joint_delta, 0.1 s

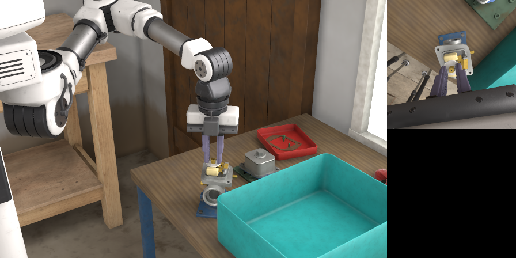R joints -48 108 89 129 74 80 -131, 588 -116 134, -1 0 -100, 78 -63 -1, 17. Torso joints 619. Base. Camera 25 -997 758, 44 76 -47, 86 -52 -3

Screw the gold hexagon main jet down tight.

R500500500500500500499483 B500500500
